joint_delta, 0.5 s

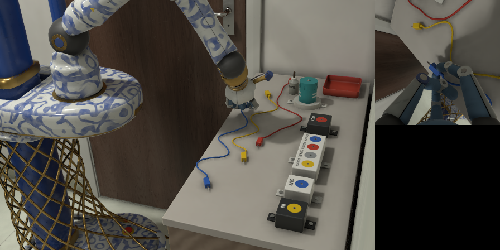R joints 1 47 4 104 59 43 44, 527 177 35, 2 62 -78, -1 -78 -63, 19, tips 0 27 100, 9 1 143, -16 4 145. Torso joints 535. Base. Camera 796 -1103 712, -30 82 -49, 95 31 -6

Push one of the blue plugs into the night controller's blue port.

R468410477512418468455485t500500500i487499494m512498495
